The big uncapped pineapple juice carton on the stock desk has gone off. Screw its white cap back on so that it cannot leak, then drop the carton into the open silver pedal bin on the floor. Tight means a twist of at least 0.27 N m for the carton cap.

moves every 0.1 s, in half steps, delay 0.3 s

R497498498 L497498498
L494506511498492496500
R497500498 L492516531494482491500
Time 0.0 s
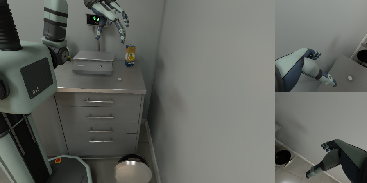C530 R479528395500600500600500491081t513490603i518589604m503590605r489590602e409492349 L475524484501600500400501508081t513510603i518411604m503411605r489410602e414489441

L488524546492474487500
L487528550491470486500
L486528552489468484500
L488528553490468483500
L488528553492468484500
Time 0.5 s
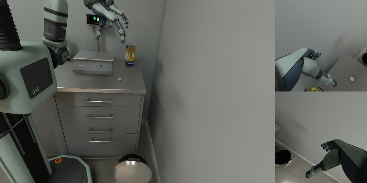C530 R479528395500600500600500491081t513490603i518589604m503590605r489590602e409492349 L474528492508600496401508493081t513510603i518411604m503411605r489410602e415489441

L486530552491468486500
L486530552491468486500
L488530553490468483500e527508520
L488530553490468483500e533512522
L489530552491468486500e526512525
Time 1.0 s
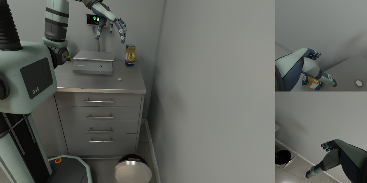C530 R479528395500600500600500491081t513490603i518589604m503590605r489590602e409492349 L471536506524597491409520463081t513510603i518411604m503411605r489410602e416489443

L487528550491468486500e530514527
L487528550490468483500e527514528
L487530550490468483500e520512530
L486530552489468484500e526518532
L486528552491468486500e532520531
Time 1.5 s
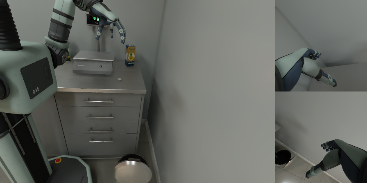C530 R479529396500600500600500491081t513490603i518589604m503590605r489590602e409492349 L469544520539592492426526439081t513510603i518411604m503411605r489410602e422492449

L489530552491470486500e528522529
L490530550491470486500e534526531
L487530550490468483500e531526528
L487528550490468483500
L487530550489468484500
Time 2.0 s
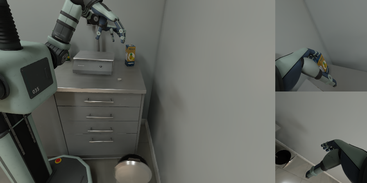C530 R479529395500600500600500491081t513490603i518589604m503590605r489590602e409492349 L467553536555583498454528416081t513510603i518411604m503411605r489410602e429496457

L487530550491468486500
L490530550492468484500
L491528548490468483500
L492530547489468484500
L495530544491468486500
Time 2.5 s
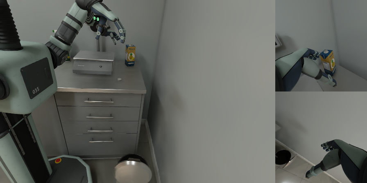C530 R479528396500600500600500491081t513490603i518589604m503590605r489590602e409492349 L464561550566575509485524404081t513510603i518411604m503411605r489410602e434502464

L497530540491468486500
L500532540492468484500
L504536541490468483500
L510544543489468484500
L516550542489468484500
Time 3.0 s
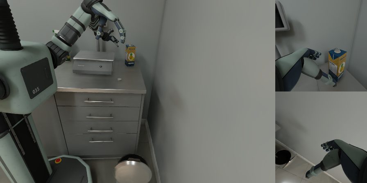C530 R479528395500600500600500491081t513490603i518589604m503590605r489590602e409492349 L464570564572566522517515402081t513510603i518411604m503411605r489410602e438507469

L518546533492472487500
L516534522494478491500
L512520511498486493500
L505512504498492496500
L502504501
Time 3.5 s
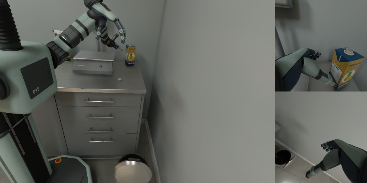C530 R479528396500600500600500491081t513490603i518589604m503590605r489590602e409492349 L467581574572560535542503409081t513510603i518411604m503411605r489410602e443516475

L500500500498498499500
L498498499
hold
hold
L497496498
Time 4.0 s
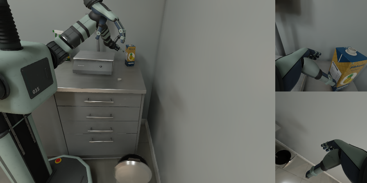C530 R479528395500600500600500491081t513490603i518589604m503590605r489590602e409492349 L470584577571558540549500413081t513510603i518411604m503411605r489410602e445518476

hold
L495496496
L495494496
L495494496
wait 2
L515516506
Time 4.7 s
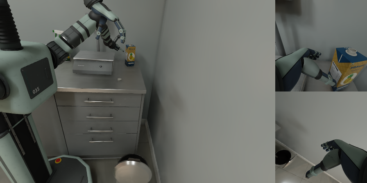C530 R479528396500600500600500491081t513490603i518589604m503590605r489590602e409492349 L469584576571558540549500413081t513510603i518411604m503411605r489410602e445518476

L531534516
L540542520500498500500
L540540520
L540536517
L539532514
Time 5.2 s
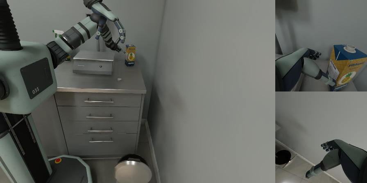C530 R479528395500600500600500491081t513490603i518589604m503590605r489590602e409492349 L474589579571558540549500413081t513510603i518411604m503411605r489410602e446521478

L533526512
L526522509
L516514505
L509506502
hold
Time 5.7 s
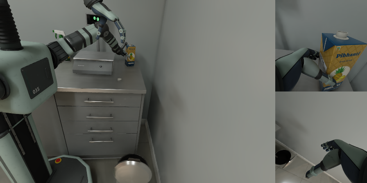C530 R479528395500600500600500491081t513490603i518589604m503590605r489590602e409492349 L484597583571558540549500413081t513510603i518411604m503411605r489410602e449533483

hold
hold
L503498500t500497501i500503501m500503500r500504500
L508498503t500496501i500505501m500505500r500505500
L506498502t500495501m500505500r500505500
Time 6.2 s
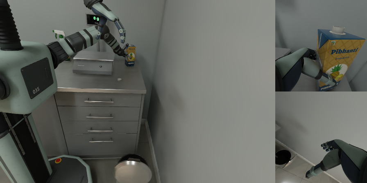C530 R479528395500600500600500491081t513490603i518589604m503590605r489590602e409492349 L486600584571558540549500413081t513510603i518411604m503411605r489410602e450536484

Lt500501500i500505500m500505500r500505500
Li500505500m500505500r500505500
Li500505500m500505500r500505500
Li500505500m500505500r500505500
Li500499500m500505500r500505500
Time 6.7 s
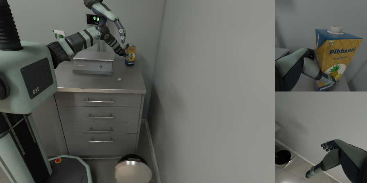C530 R479528395500600500600500491081t513490603i518589604m503590605r489590602e409492349 L488600585571558540549500413079t512507604i518417605m503416605r490416602e450537485

Lt500495501i500501500m500501500r500505500
L498492496t500485503i500506501m500502500r500504500
L498470496t501476504i500512501m500505500
L500444497t501472503i500515501m500508500r500505500
L498426496t502475502i500515500m500509500
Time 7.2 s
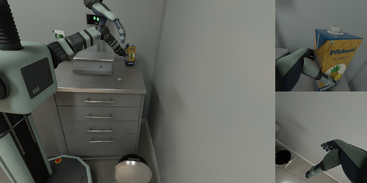C530 R479528396500600500600500491081t513490603i518589604m503590605r489590602e409492349 L488600585571558540549500413076t512509604i517421605m503421605r489423602e450537485

L498416493t503476501i500516500m501510499r501506500
L498420486503502500500t503477501i500517500r501507500
L508432473501506498500e499466474
L524464448500516500500
L539490422500524500500
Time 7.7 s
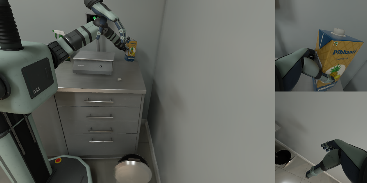C530 R479528396500600500600500491081t513490603i518589604m503590605r489590602e409492349 L488585585571558540549500413068t512502605i518422606m503421605r489423602e448528482

L542508407500528500500
R498502496503500500500 L543510402501530498500
R510518497512496501500 L544514401500530500500
R524536498525492504500 L545514404500530500500e516492465
R536550495531490506500 L546514402500530500500
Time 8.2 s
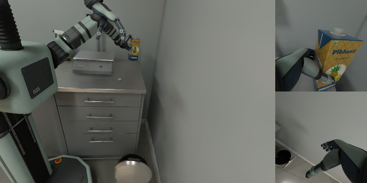C530 R480529396500600500600500491081t513490603i518589604m503590605r489590602e409492349 L497581567577558526532500405068t512503605i518423606m503422605r489424602e449519472

R539556494535490506500 L546514399500530500500
R538556499535490506500 L538514399500530500500
R536554502536490505500 L528514399498530499500
R535556504536490505500 L521514398498530499500t501478501m500509500e508496469
R534556501535488506500 L515514396500530500500
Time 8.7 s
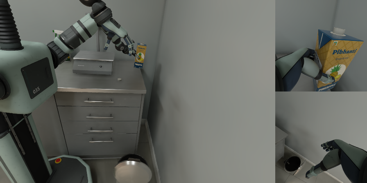C530 R488540397494597525600506499081t513490603i518589604m503590605r489590602e422494332 L511585540581558504505501400068t512503605i518423606m503422605r489424602e452516462

R538556499535488506500 L510516393500530500500
R540558497535490506500 L508516393498530499500
R537558500535490506500 L506514392500532500500
R538558503536490505500 L505514394500532500500e508502476
R538558503536490505500 L499516394498530499500
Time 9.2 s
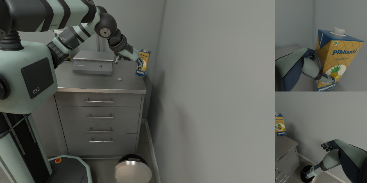C530 R498556399485583553599510512081t513490603i518589604m503590605r489590602e439508314 L516591512579558482478500403068t512503605i518423606m503422605r489424602e453513453

R537556500535490506500 L495518394498530499500
R533556502535490506500 L488518393500532500500
R530554507535490506500 L481518396500532500500
R526552512535488506500 L471518398498532499500
R522550514536488505500 L467518400498532499500e509514504
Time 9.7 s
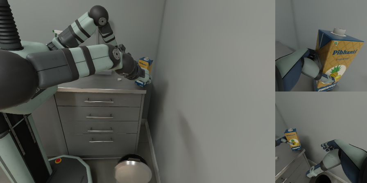C530 R509571400475561575596510524081t513490603i518589604m503590605r489590602e451530303 L517596483571558460451500413068t512503605i518423606m503422605r489424602e454513448

R516554519535490504500 L462524397499532502500
R514556525534492505500 L461526398499532502500
R506558539532492507500 L464528405498530503500t503478502i497514500r500507501
R496558549531490506500 L470518417497526500500
R488544543524492505500 L472510437497520500500
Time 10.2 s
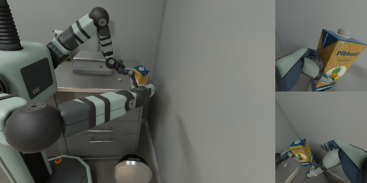C530 R514585405464532587593505536081t513490603i518589604m503590605r489590602e458554303 L510601455557559443428502430068t511503605i519423606m504422605r490424602e456515448

R483526530516496502500 L478504459497514500500e506510512
R487512518510498500500 L486500475500510500500e498504516
R491506508504500501500 L491498486e494500515
R495502504502500501500 L495498494500502500500e497500508
hold
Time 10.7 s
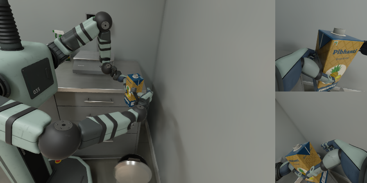C530 R513596415457512590590500543081t513490603i518589604m503590605r489590602e461574313 L503606437545558432416500445068t512504605i516423606m503422606r489425602e458519451

hold
hold
hold
hold
R495496496 Lt500478502i500514500
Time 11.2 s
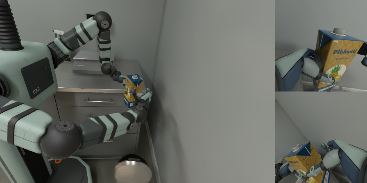C530 R513597417457510590590500543081t513490603i518589604m503590605r489590602e461575314 L503607436544558431416500447068t513504605i516423606m503422606r489425602e457519454

R494496495 L496498499
hold
hold
hold
R493506512511494506500
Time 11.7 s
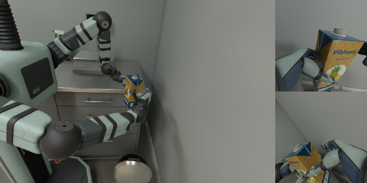C530 R513597416457510590590500543081t513490603i518589604m503590605r489590602e461575314 L503607436544558432416500446069t512504605i517423606m503422606r489425602e457519454

R487516528519488512500
R480516537514490508500
R476506539
R476500535
R480498527
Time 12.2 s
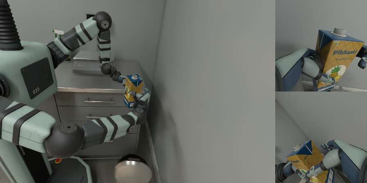C530 R511599420452501588588501548081t513490603i518589604m503590605r489590602e461580318 L503607436544558432416500446069t511504605i517423606m503422606r489425602e458519454

R485498516
R490498510
hold
hold
hold
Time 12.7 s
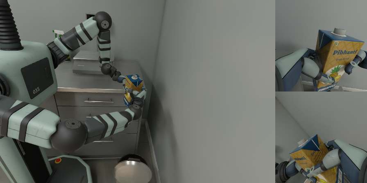C530 R507599428452500588588500548081t513490603i518589604m503590605r489590602e461582323 L503607436544558432416500446069t511504605i517423606m503422606r489425602e457519454

Rt500503501i500497501m500497500r500497500
Rt500505501i500495501m500495500r500495500
Rm500495500r500495500
Rt500504500i500495500m500495500r500495500
Rt500502500i500495500m500495500r500495500
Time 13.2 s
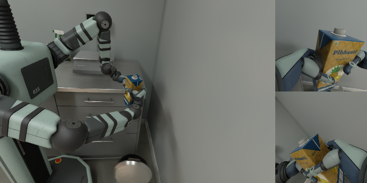C530 R506599428452500588588500548081t513491604i518588605m503588605r490588602e461582323 L503607436544558432416500446069t511504605i517423606m503422606r489425602e457519454

Rt500501500i500495500m500495500r500495500
Ri500495500m500495500r500495500
Ri500495500m500495500r500495500
Ri500501500m500495500r500495500
Ri500501500m500495500r500495500
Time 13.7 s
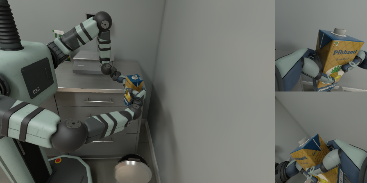C530 R506599428452500588588500548072t513495604i518579605m503580605r490580602e461582323 L503607436544558432416500446069t512504605i517423606m503422606r489425602e458519454

Rt500516502i500492501m500497500r500499500
Rt501530501i500484500m500494500r500497500
Rt502542497i499478499m500490499r500495500
Rt502539497m500489499r500494500
Rm500488499r500493500
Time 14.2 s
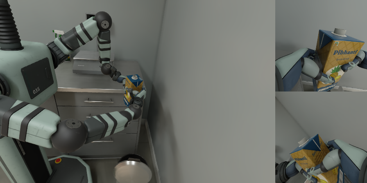C530 R507599428452500588588500548069t513496604i518577606m503577605r490577602e461582323 L503607436544558432416500446069t512504605i517423606m503422606r489425602e458519454

Ri500478499
Rt501537497
hold
hold
L497498498t500490502i500507501m500504500r501502500
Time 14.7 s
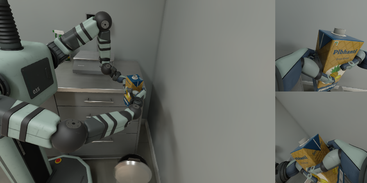C530 R506599428452500588588500548066t513498605i517577606m503577605r489577602e461582323 L503607436544558432416500446068t512504605i517423606m503422606r489425602e458519454

Lt501500500i500501500m500501500r500501500
Lt500501500i500499500m500499500r500499500
L496496499r500499500
Lt500499500i500499500m500499500r500499500
Lt500499500i500499500m500499500r500498500
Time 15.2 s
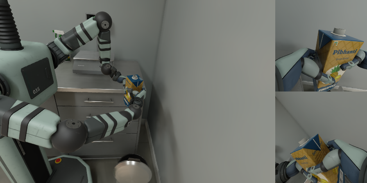C530 R507600428452500588588500548066t513498605i518577606m503577605r489577602e461582323 L503607436544558432416500446071t512506604i517422606m503422606r489425602e458519454

Lt501502499i500495500m500495500r500494500
Lt501504499i501491499m500490500r501489500
Li501491498r501491500
Li501495499r501493500
Lm501498499r500496500
